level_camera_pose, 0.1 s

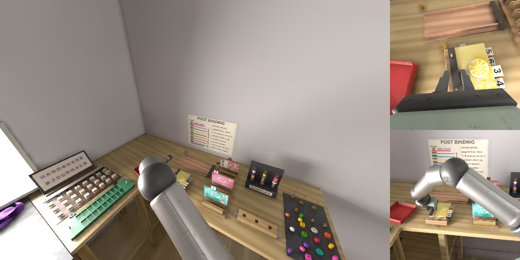R -151 671 635, 31 81 49, 84 0 -54, 29. Base. Camera 735, 0 46 89, 100 0 0
R462668409531581549584500446029 B500500500

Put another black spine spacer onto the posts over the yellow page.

R462666408531582549584500446034
